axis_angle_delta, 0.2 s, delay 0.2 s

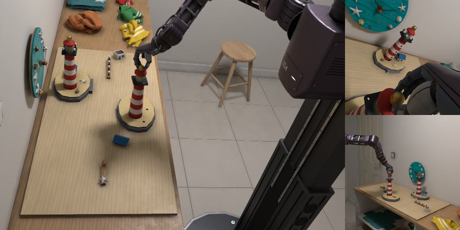R 490 -354 279, 0 1 -100, 72 -69 -1, 13, tips 11 27 104, 20 53 105, 5 52 105, -8 33 50, -17 34 45. Base. Camera 669 784 1032, -22 -74 -64, -98 14 17

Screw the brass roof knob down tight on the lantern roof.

position: 0.0 0.0 -0.1; rotation: -0.01 0.01 -1.00 49.2; gripper: 0.0; thumb: 0.4 1.3 -0.4; index: -0.1 -0.6 -0.1; middle: 0.0 -0.4 -0.2; ring: 0.0 0.1 -0.2; little: 0.0 0.1 -0.2
base: 0.0 0.0 0.0
